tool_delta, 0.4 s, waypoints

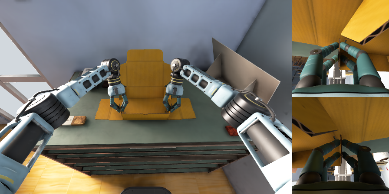R 130 502 371, -13 88 -46, 97 1 -26, 0, tips 19 -6 130, 19 9 131, -19 8 132, -19 -8 131. L -133 503 371, 14 88 -46, 96 -1 28, 0, tips 19 5 130, 19 -10 131, -19 -10 131, -19 7 130. Base. Head 0 48. Camera 1362, 0 74 67, 100 0 0

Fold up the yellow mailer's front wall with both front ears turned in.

R500500501500500501518t500490500i500508500m500510499r500492500 L500501500500500499520t500511500i500492500m500491500r500509500 B500500500
